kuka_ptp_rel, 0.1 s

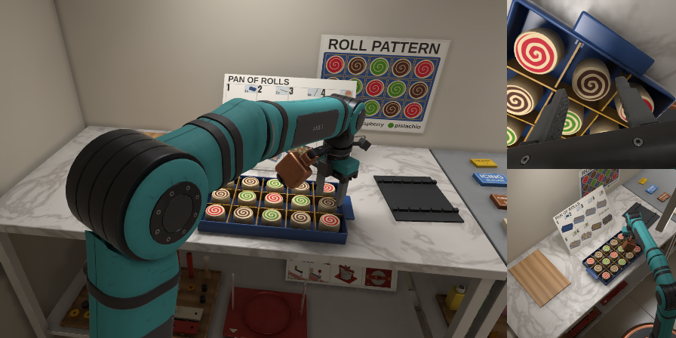R joints 34 7 96 0 77 -166, 614 -367 67, 0 0 -100, -74 -67 0, 55. Base. Camera -149 -205 599, 85 4 -52, 6 -100 2

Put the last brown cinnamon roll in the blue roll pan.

PTP_REL {A1 0.03, A2 -1.34, A3 -0.13, A4 0.00, A5 1.47, A6 -0.03}
